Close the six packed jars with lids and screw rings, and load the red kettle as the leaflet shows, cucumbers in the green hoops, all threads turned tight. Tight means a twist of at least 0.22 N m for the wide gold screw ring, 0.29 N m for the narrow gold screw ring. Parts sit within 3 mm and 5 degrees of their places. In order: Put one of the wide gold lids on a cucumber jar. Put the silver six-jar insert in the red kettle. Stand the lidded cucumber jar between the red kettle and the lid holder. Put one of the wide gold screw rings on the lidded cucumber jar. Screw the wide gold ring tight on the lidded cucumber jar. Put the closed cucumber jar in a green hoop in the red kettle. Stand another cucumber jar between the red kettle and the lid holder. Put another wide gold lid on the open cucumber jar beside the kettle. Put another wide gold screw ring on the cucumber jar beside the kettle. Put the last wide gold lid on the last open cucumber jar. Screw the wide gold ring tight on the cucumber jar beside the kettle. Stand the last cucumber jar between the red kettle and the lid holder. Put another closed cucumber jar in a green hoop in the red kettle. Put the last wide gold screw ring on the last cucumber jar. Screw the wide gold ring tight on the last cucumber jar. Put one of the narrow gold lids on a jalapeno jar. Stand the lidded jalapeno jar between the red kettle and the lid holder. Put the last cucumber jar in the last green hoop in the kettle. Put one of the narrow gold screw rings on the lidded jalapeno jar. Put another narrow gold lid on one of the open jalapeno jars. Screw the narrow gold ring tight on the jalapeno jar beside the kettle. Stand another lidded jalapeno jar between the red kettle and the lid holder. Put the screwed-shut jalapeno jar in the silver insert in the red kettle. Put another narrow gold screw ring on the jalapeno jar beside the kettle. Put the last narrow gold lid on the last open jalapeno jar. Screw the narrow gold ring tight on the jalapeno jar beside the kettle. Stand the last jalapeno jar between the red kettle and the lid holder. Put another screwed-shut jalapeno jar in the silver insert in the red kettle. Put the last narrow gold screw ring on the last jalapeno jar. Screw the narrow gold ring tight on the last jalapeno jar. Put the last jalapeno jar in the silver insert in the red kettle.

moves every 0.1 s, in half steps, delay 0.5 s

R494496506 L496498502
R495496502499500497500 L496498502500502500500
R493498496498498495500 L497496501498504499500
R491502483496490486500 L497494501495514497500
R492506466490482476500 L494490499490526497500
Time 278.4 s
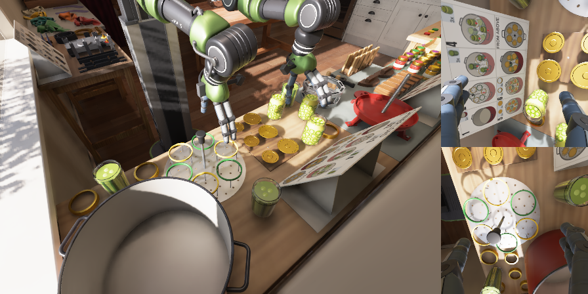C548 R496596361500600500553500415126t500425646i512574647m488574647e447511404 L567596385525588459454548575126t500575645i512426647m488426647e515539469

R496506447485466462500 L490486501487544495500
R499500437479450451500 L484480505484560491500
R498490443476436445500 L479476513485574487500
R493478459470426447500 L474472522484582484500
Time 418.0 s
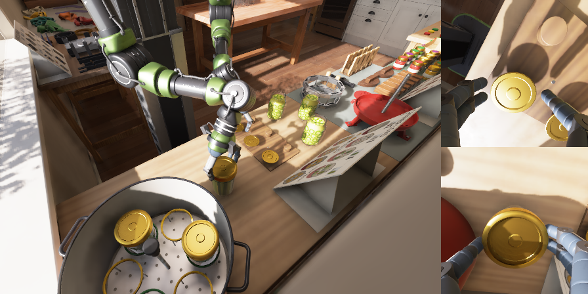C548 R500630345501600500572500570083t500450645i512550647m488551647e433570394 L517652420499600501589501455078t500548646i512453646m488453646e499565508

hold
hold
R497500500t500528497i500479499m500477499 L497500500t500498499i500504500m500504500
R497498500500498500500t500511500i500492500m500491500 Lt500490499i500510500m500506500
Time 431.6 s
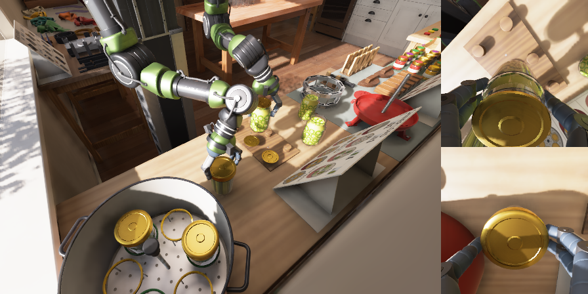C548 R499632346500600500580500560083t500449645i512550646m488549646e435569393 L538622405500600501599500483069t500543645i512457646m488456646e494570490

hold
hold
L498496499
hold
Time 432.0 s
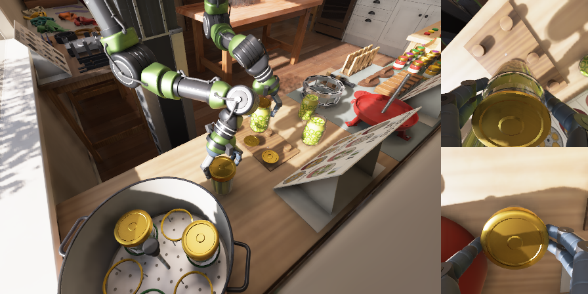C548 R499632346501600500582500557083t500449645i512550646m488549646e436569393 L538622405500600500599500483069t500543645i512457646m488456646e494570489

hold
hold
R493500503
R493480503500500500500
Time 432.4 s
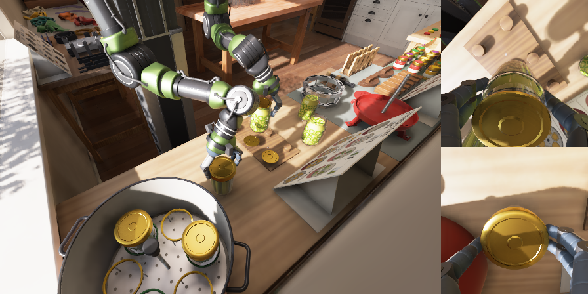C548 R499632346501600500582500557083t500449645i512550646m488549646e436569393 L538622405500600500599500483069t500543645i512457646m488456646e494570489

R493454503500484500500 L498494499
R496422502500464500500 L497494498
R498386503500444500500 L488494489498506499500
R497356500500432500500 L475496472498512499500
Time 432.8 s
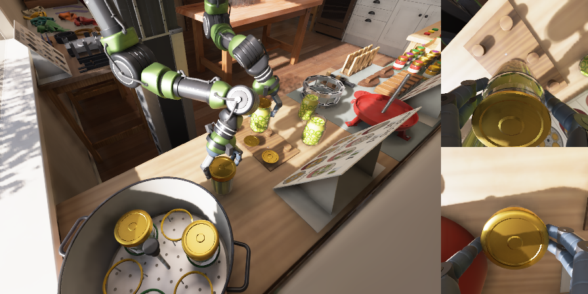C548 R499632346501600500582500557083t500449645i512550646m488549646e436569393 L538622405500600500599500483069t500543645i512457646m488456646e494570489

R493346493497434500500 L461498445498522499500
R486346478497442500500 L446500417500528500500
R479360458499456502500 L432504392500534500500
R470370439500468500500 L421504374500538500500
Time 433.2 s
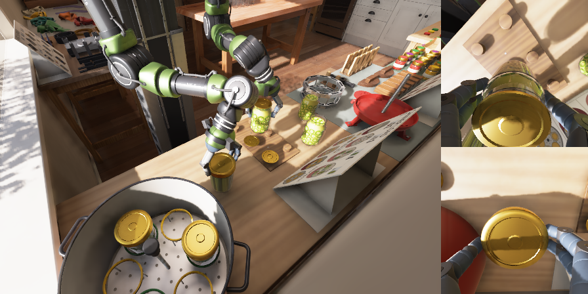C548 R499624346500600501574499567083t500449645i512550647m488549646e434570394 L538622404500600500599501483069t500543645i512457646m488456646e495570489

R461388418500482500500 L412504365499538502500
R450402402 L411504364499536502500
R441422383500506500500 L411504367499532502500
R435438372500518500500 L416504373499528502500
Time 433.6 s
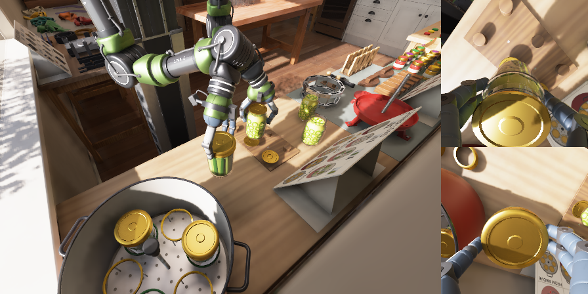C548 R498599344500600500544500590083t500449645i512550647m488549646e431570395 L531623394500600500595500470069t500543645i512457646m488456646e497571485

R431456359499534502500 L428510389497522500500
R429468355499544502500 L439518407497518500500
R431476354499550502500 L453534429497512500500
R431480354497552500500 L464546447499508502500
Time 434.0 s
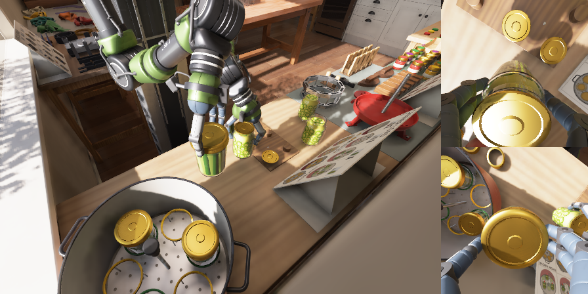C548 R491580329500600500534500594083t500449645i512550647m488549646e435569389 L517625370500600501587500450069t500543645i512457646m488456646e500572468

R431486356497554500500 L479552468499506502500
R433496360497558500500 L489550485
R438514371497556500500 L498540496
R444532383497550500500 L500528503
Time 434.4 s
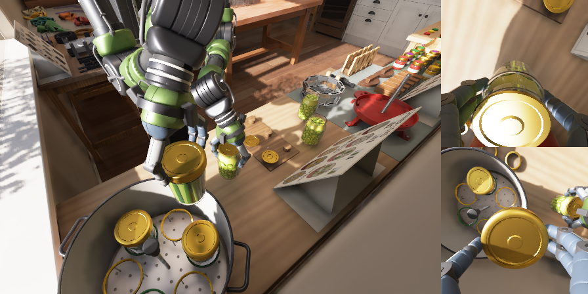C548 R480574304500600501552499586083t500449645i512550647m488549646e439564376 L505628351500600500579500439069t500543645i512457646m488456646e498570450

R452556399497534500500 L500512503
R459576416
R471602437497504500500
R480622456497496500500
